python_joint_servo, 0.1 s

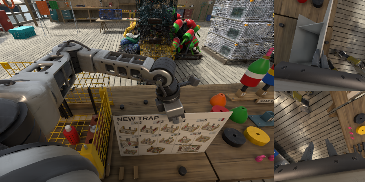R joints 100 73 -78 114 -77 109 -77, 361 -332 1130, -1 0 -100, 86 50 -1, 40. L joints 84 52 -88 124 -102 72 25, 406 125 1004, 23 -26 -94, -74 -67 0, 3. Torso joints 465. Base. Head 40 38. Camera 106 55 1351, 60 51 -62, 64 -77 0
right.servo_j([1.752, 1.281, -1.356, 1.986, -1.349, 1.908, -1.349])
right.gripper.move(0.040)
left.servo_j([1.473, 0.910, -1.530, 2.159, -1.787, 1.251, 0.440])
left.gripper.move(0.003)
torso.move(0.465)
base.move(0.000, 0.000, 0.000)
head.move(0.697, 0.665)

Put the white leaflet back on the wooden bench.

left.servo_j([1.462, 0.910, -1.536, 2.157, -1.800, 1.243, 0.440])
left.gripper.move(0.018)
head.move(0.695, 0.665)
